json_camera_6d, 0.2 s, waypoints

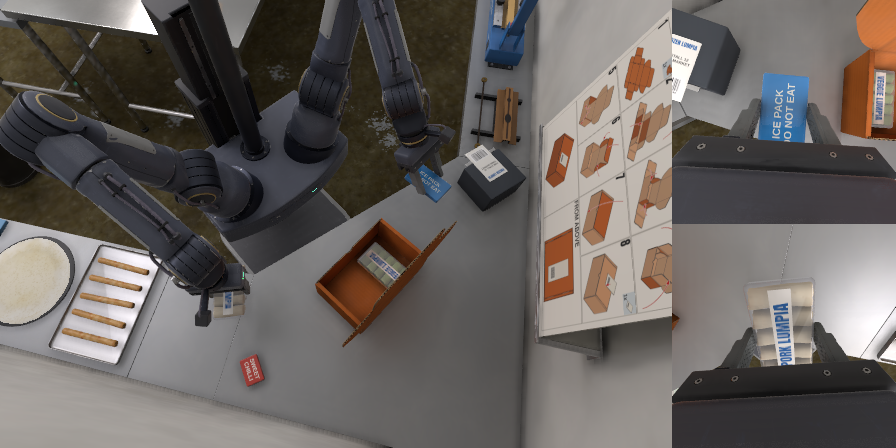R -241 150 873, 1 40 92, -100 10 -3, 69. L 226 -105 936, 40 68 62, -69 66 -28, 57. Base. Camera 948, -2 -41 -91
{"right": {"position": [-0.241, 0.150, 0.873], "rotation": [0.098, 0.914, -0.395, -0.995, 0.096, -0.026], "gripper": 0.069}, "left": {"position": [0.226, -0.105, 0.936], "rotation": [0.600, 0.318, -0.734, -0.695, 0.662, -0.281], "gripper": 0.057}, "base": [0.000, 0.000, 0.000]}

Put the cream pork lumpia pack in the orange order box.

{"right": {"position": [-0.199, 0.154, 0.858], "rotation": [0.193, 0.896, -0.400, -0.981, 0.186, -0.057], "gripper": 0.063}, "left": {"position": [0.226, -0.105, 0.936], "rotation": [0.601, 0.318, -0.734, -0.695, 0.661, -0.283], "gripper": 0.051}, "base": [0.000, 0.000, 0.000]}
